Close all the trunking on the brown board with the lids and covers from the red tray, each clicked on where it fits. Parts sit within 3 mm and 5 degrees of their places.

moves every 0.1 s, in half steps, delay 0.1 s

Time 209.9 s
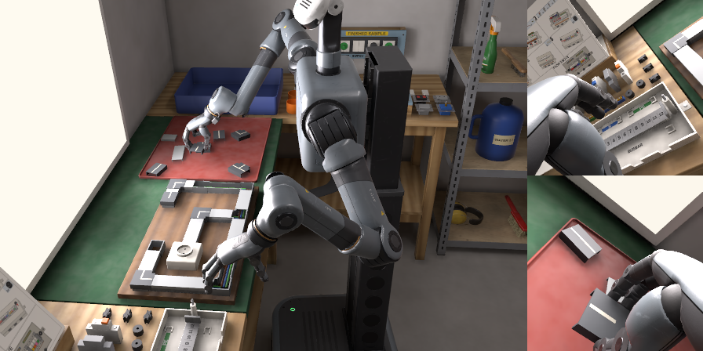C532 R429742675499600500402499521041t516519623i526576625m506576625r487540559e515644715 L476706464500600500600500500096t517513622i529394623m506393625r482393621e561713495

R464496380500496500500r500501499e414540475
R466498380e409540463
R470498382500498500500e407538456
R473500380500498500500e414536448
R475500379
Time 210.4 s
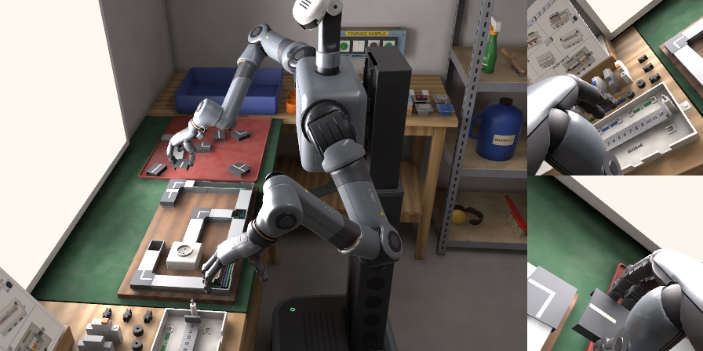C532 R420740643500600500402500518041t516519623i526576625m506576625r487542557e491655708 L476706464500600500600500500096t517513622i529394623m506393625r482393621e561713495

R478498378500498500500
R479498378498496499500e428534423
R481498379e432524416
R484498378499498502500e438522409
R488500377499496502500e448524406
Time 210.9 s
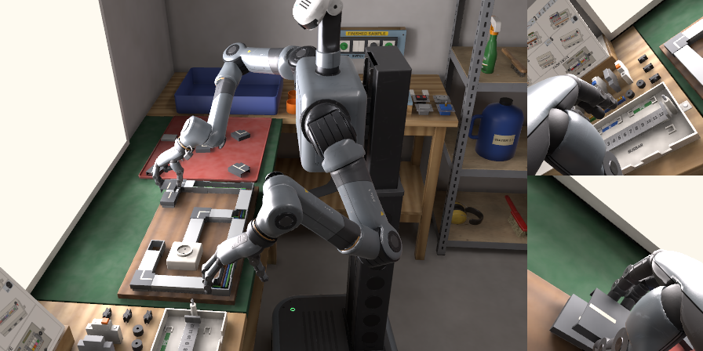C532 R413740610500600500401500516041t516519623i526576625m506576625r487542557e470664688 L476706464500600500600500500096t517513622i529394623m506393625r482393621e561713495

R490500377e456522400
R493500376 L500500500
R496498377500498500500
R500500379500496500500e483514394
R501500383e491508395
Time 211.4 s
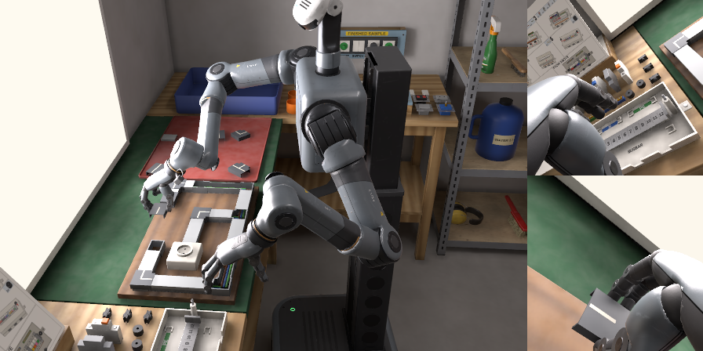C532 R410741577500600500401500514041t516519623i526576625m506576625r487542557e458671659 L476706464500600500600500500096t517513622i529394623m506393625r482393621e560713495

R503504398497498501500e500510408
R503510417e506512420
R504516440
R502518459
R503514478
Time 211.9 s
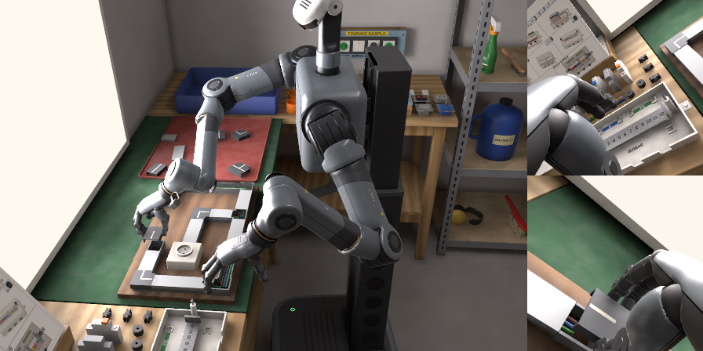C532 R410743551500600499401500512041t516519623i526576625m506576625r487542557e458673635 L476706464500600500600500500096t517513622i529394623m506393625r482393621e561713495

hold
R500500500
hold
R501500503501498503500
R507508504502498515500
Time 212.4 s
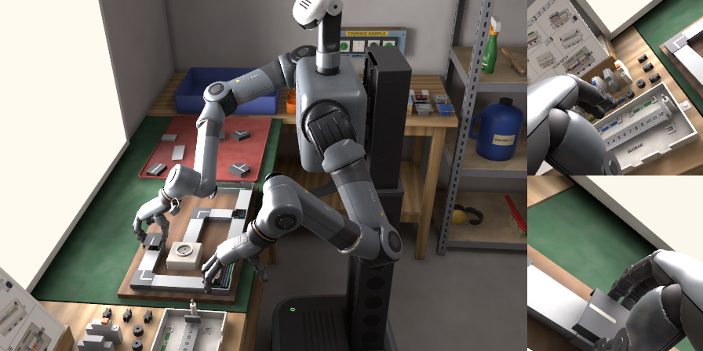C532 R411744548500600499401500512041t516519623i526576625m506576625r487542557e459675632 L476706464500600500600500500096t517513622i529394623m506393625r482393621e561713495

R513514504500500525500
R512516502498500518500
R504514501
R495508503
R491502501 L500500500
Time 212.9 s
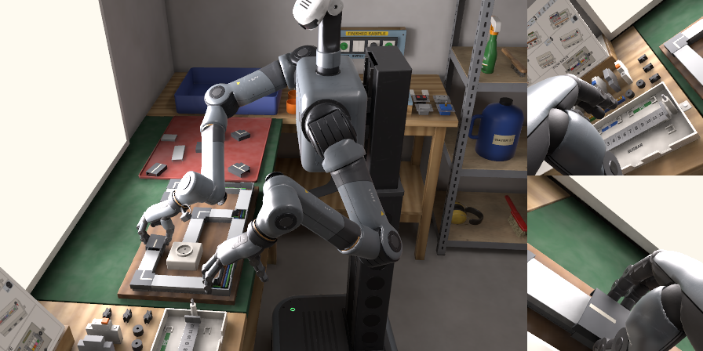C532 R412747549487599499401487511041t516519623i526576625m506576625r487542557e459677633 L476706464500600500600500500096t517513622i529394623m506393625r482393621e561713495

R494502500501500498500
R496504501499500496500
R496506501499500489500
R493508502498500485500
R496508501498500487500e498494499
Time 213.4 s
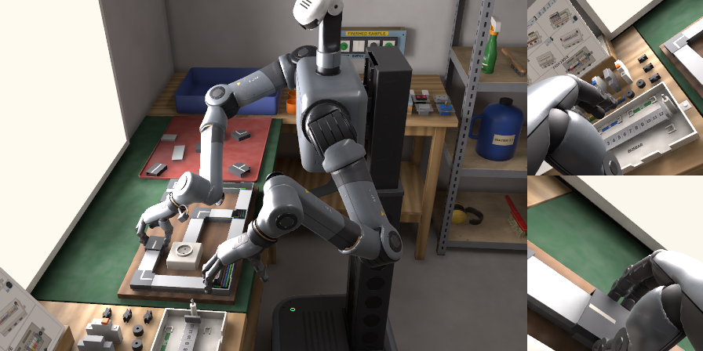C532 R411749549491600499401491511041t517518624i526575625m506575624r487542557e460678633 L476706464500600500600500500096t517513622i529394623m506393625r482393621e561713495

R498506499499500491500
R498504499499500496500
hold
hold
hold
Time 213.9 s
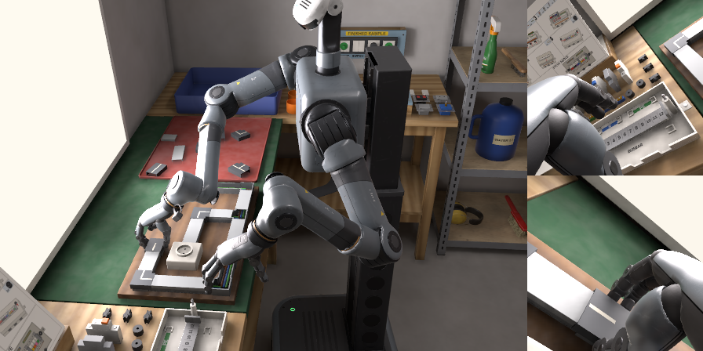C532 R411750549499600498401499511041t517518624i526575625m506576625r487542557e460677632 L476706464500600501600500500096t517513622i529394623m506393625r482393621e561713495

R499516502
R499532502
R501534503
R499536502
R499536502501500496500
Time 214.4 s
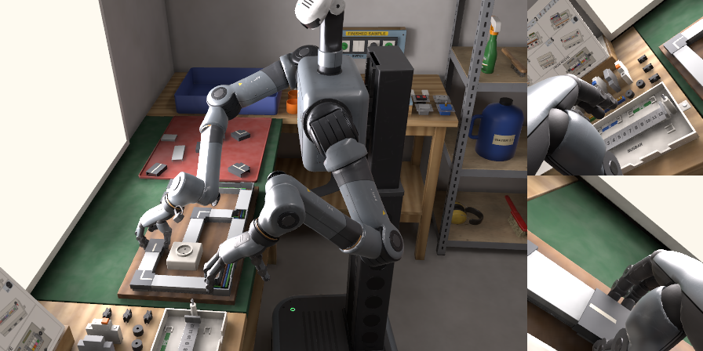C532 R411751549497600497401498511041t517518623i526575624m506575624r487542557e460678632 L477705464500600500600500500096t517513622i529394623m506393625r482393621e561712495

R499534502
R499526502
R502516501
R502504501
R502496501
